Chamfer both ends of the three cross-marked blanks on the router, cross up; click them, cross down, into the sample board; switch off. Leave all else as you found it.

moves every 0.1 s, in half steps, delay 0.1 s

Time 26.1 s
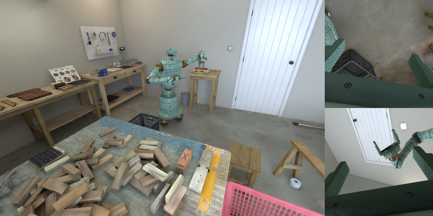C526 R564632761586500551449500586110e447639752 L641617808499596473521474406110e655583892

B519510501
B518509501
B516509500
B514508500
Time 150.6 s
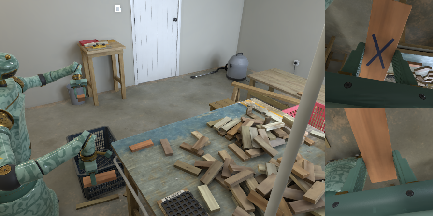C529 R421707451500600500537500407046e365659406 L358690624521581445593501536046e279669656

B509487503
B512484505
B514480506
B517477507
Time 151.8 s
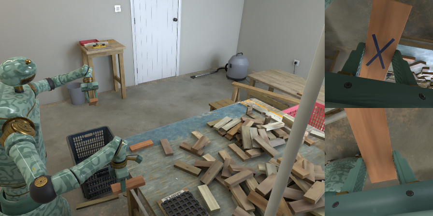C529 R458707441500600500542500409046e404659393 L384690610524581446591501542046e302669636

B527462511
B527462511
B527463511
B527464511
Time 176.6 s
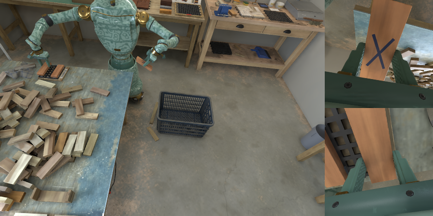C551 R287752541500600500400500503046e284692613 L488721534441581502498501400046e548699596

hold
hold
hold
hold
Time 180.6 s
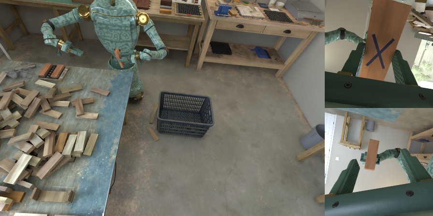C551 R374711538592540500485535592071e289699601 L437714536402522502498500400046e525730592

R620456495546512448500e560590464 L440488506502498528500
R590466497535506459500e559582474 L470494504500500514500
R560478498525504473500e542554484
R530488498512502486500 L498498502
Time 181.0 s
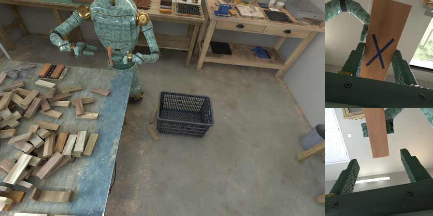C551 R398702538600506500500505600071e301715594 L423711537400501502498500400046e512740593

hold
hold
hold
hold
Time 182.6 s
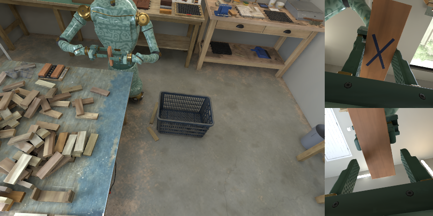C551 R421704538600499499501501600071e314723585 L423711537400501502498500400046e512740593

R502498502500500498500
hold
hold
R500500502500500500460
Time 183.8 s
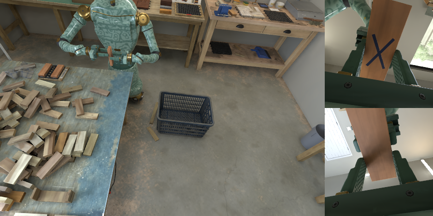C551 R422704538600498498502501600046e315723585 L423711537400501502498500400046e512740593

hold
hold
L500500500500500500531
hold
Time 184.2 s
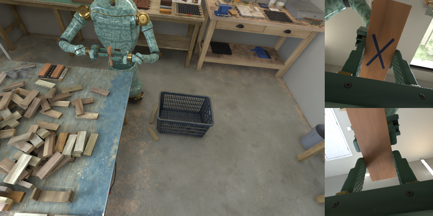C551 R422704538600498498502501600046e315723584 L423711537400501502498500400046e512740593

hold
hold
R498500500 L502498502
R480500503498500502500 L520500501
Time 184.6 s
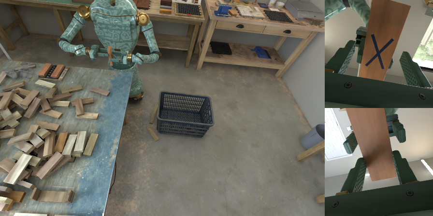C551 R422704538600498498502500600046e315723585 L423711537400501502498500400077e512740593

R456500504497500504500 L544500500496500497533
R424508506484498516500 L561506504475504477500
R398518507470494532500 L567514506452512456500
R380524507461488543500 L565520506438518441500e558434468
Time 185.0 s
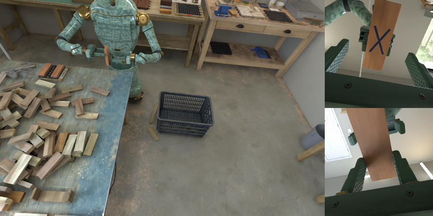C551 R413705538600504498501506600046e308720588 L431712537400508503497493400110e519736594

R370526509456484550500 L561522506434524438500e548432464
R362530510453480554500 L559522507435530436500e540430463
R358530508451478559500 L561520504437534433500e532430464
R356530506453474558500 L561518504443540435500e521430463
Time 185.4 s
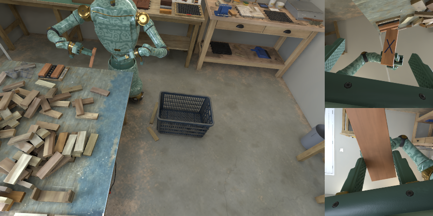C551 R387711539593537502485535592046e295706596 L445717539415552504469457415110e530722587

R354530507453470560500 L559516505449548436500e513432462
R352530507458466562500 L559514505457554435500e507432459
R350528507461460561500 L561514504465558434500e501432460
R350528509469454560500 L559510507474560435500e495432460
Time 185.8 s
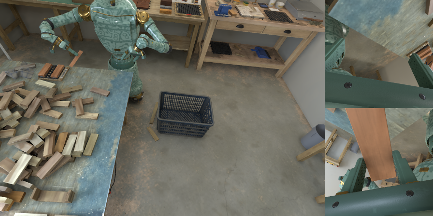C551 R356718540570572499449550570046e287694604 L457721540450587501424457452110e533708580

R350526509478450561500 L557506505482560438500e495430464
R354528509483448559500 L545504504490548451500e497434474
R360530508487450556500 L533504504496534466500e498446484
R380530507490456550500 L519500504499518480500e499466490
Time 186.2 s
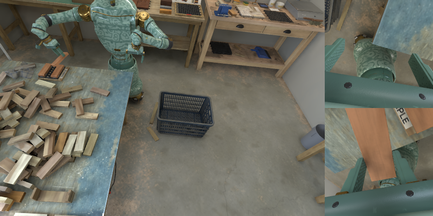C551 R325724541535594501412532536046e285689607 L469722541491600500401491493110e533695573

R402528506493464539500 Le499486494
R426536503496472531500
R444546503497478523500 L498500502
R466558502498488514500
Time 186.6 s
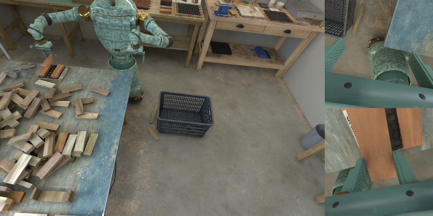C551 R304731541506600501401506509046e284689610 L471723541500600500400500501110e533690572

R486566500499496506500
R498562500
R500552500
R500530502
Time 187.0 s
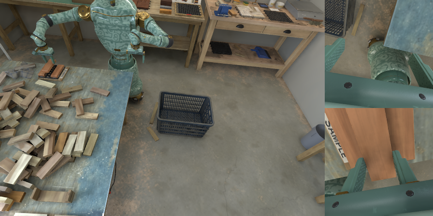C551 R299744541500600501400500503046e284692612 L471723541500600500400500501110e533690572

hold
hold
R502498500
hold
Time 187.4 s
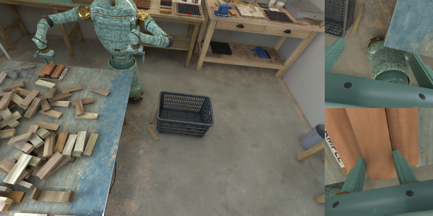C551 R299748541500600500400500503046e285693612 L471723541500600500400500501110e533690572

hold
hold
R500500502
R502504500
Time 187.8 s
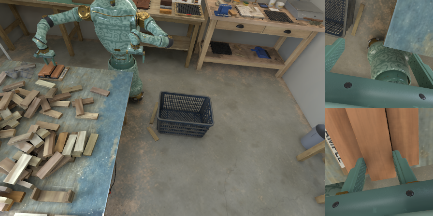C551 R300748541500600500400500503046e285694612 L471723541500600500400500501110e533690572

R502508500
R502508500
R500508500
R500508502
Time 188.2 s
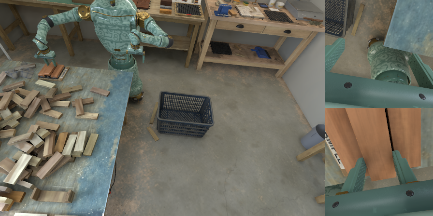C551 R300750541500600500400500503046e285694612 L471723541500600500400500501110e533690572

R500508502
R500508500
R500508500
R500508500
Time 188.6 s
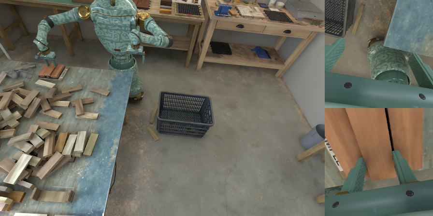C551 R300752541500600500400500503046e285695612 L471723541500600500400500501110e533690572

R500506502
R500502502
hold
hold
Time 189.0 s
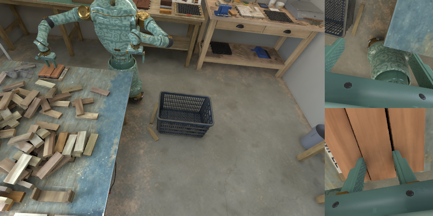C551 R300753541500600500400500504046e285696612 L471723541500600500400500501110e533690572

hold
R500498500500500500514
hold
hold
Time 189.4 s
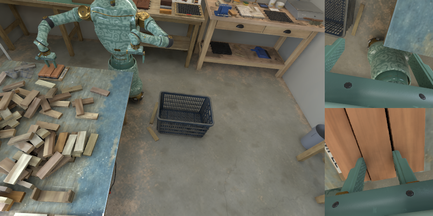C551 R300753541500600500400500504054e285696612 L471723541500600500400500501110e533690572

hold
R500496502
R500490502
R500484502500498500460
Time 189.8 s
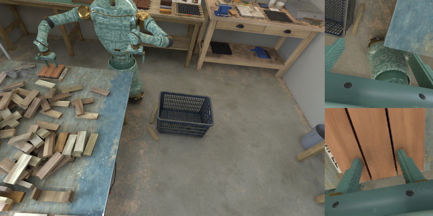C551 R300753541500600500400500503060e285696612 L471723541500600500400500501110e533690572

R501484504500498500460
R501486506498500500460
R499488506498500500472
R499490506
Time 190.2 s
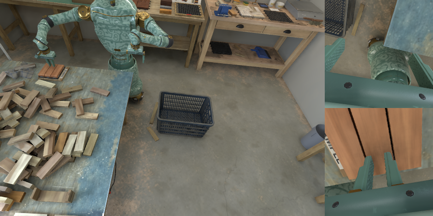C551 R300750542500600500400500503020e285694612 L471723541500600500400500501110e533690572

hold
hold
hold
hold
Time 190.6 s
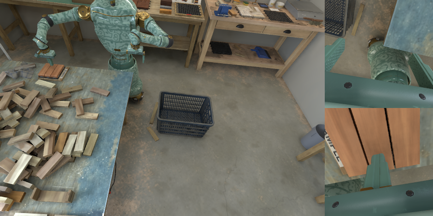C551 R300749542500600500400500503000e284693613 L471723541500600500400500501110e533690572

hold
hold
hold
hold
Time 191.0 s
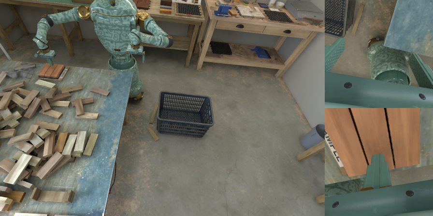C551 R300749542500600500400500503000e284693613 L471723541500600500400500501110e533690572

hold
hold
hold
hold
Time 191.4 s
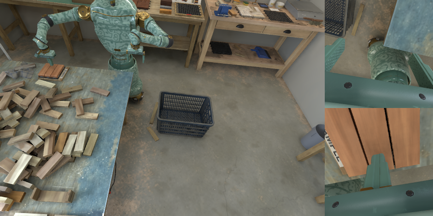C551 R300749542500600500400500503000e284693613 L471723541500600500400500501110e533690572

hold
hold
hold
hold
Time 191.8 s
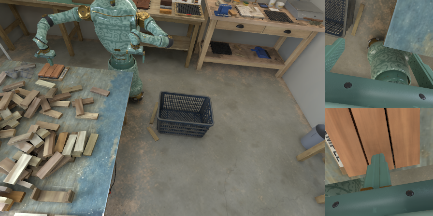C551 R300749542500600500400500503000e284693613 L471723541500600500400500501110e533690572

hold
hold
hold
hold
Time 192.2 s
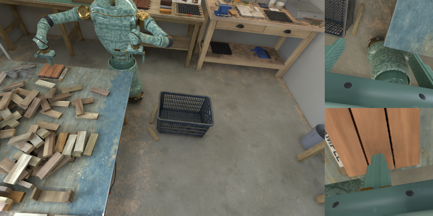C551 R300749542500600500400500503000e284693613 L471723541500600500400500501110e533690572

hold
hold
hold
hold
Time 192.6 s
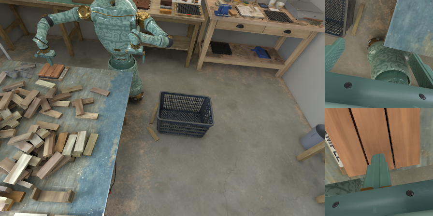C551 R300749542500600500400500503000e284693613 L471723541500600500400500501110e533690572

hold
hold
hold
hold
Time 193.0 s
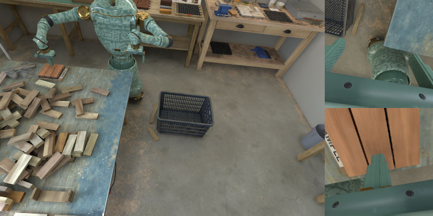C551 R300749542500600500400500503000e284693613 L471723541500600500400500501110e533690572

hold
hold
hold
R500504482
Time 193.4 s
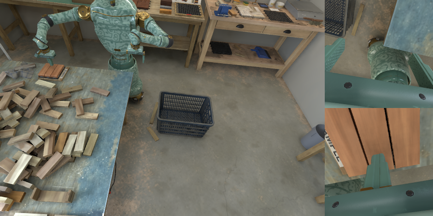C551 R300749542500600500400500503000e284693613 L471723541500600500400500501110e533690572

R499508464
R501510458502502500500
R499510464
R499516480
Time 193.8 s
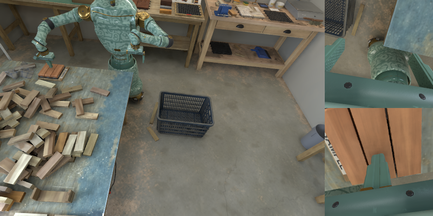C551 R300751536500600500400500503000e287698607 L471723541500600500400500501110e533690572

R499524494
R500524500
R500522502
hold
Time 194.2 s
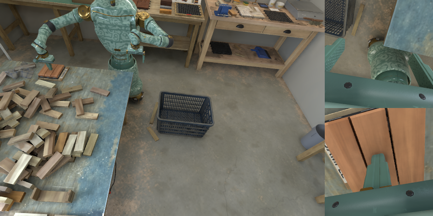C551 R300754533500600500400500504000e289700605 L471723541500600500400500501110e533690572

R500520502
R500502502
R504486501
R526482501 L500498500
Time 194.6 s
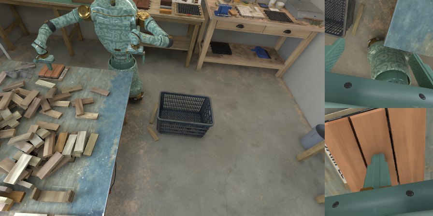C551 R300754533500600500400500504000e289700605 L471723541500600500400500501110e533690572

R548486500
R560494498
R554500497
R532510498
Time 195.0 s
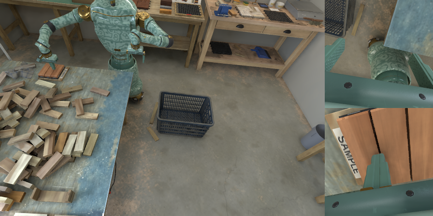C551 R308751533500600500400500504000e289700603 L471723541500600500400500501110e533690572

R510520501
R502524502
R500522502
hold
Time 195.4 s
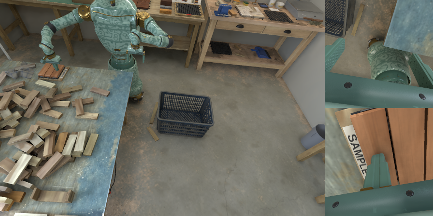C551 R312754533500600500400500504000e290702602 L471723541500600500400500501110e533690572

R500520500
R500502500
R498486500
R482482502
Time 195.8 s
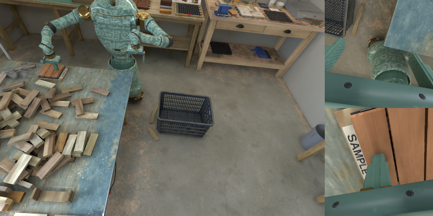C551 R312754533500600501400500504000e290702602 L471723541500600500400500501110e533690572

R462488505
R442496505
R430498505
R424498506
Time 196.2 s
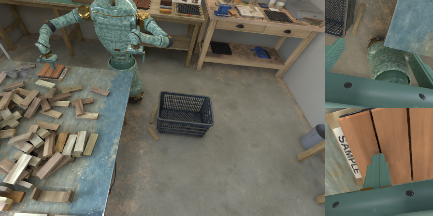C551 R305752533500600501400500503000e289700604 L471723541500600500400500501110e533690572

R426498505
R440498504
R458500503
R478510503
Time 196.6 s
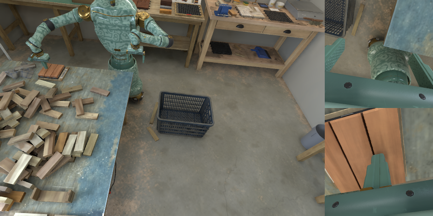C551 R290752534501600501400500503000e287698606 L471723541500600500400500501110e533690572

R492520501
R500524500
R500520500
R500522502
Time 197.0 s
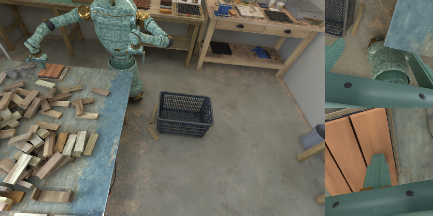C551 R287754534500600500400500503000e288698606 L471723541500600500400500501110e533690572

R500520502
R500502500
R500484502500500500540
R497466508500500500540
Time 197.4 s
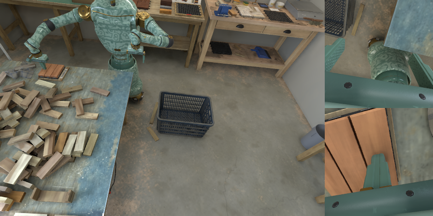C551 R287754534500600500400500503000e288699606 L471723541500600500400500501110e533690572

R496454519500500500540
R495444527500500500540
R492436531500500500540
R491442527500500500538
